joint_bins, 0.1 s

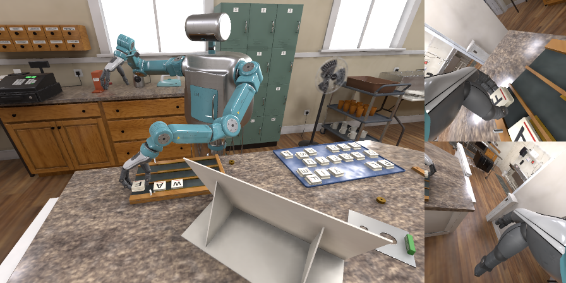R joints 69 73 -30 125 76 -97 42, 421 -342 314, 0 0 -100, 100 0 0, 96, tips 15 -12 123, 21 106 124, 4 106 125. L joints 55 10 -29 62 36 -66 -23, 648 133 55, 10 9 -99, -76 65 -2, 39, tips 16 -19 124, 21 -73 125, 4 -73 126. Torso joints 367. Base. Camera 908 709 542, -68 -56 -48, -63 77 -1

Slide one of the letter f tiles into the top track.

128 128 128 128 128 128 128 255 128 128 128 128 128 128 128 128 128 127 128 128 127 128 130 126 65 128 128 128 128 128 128 128 128 128 128 128 128 128
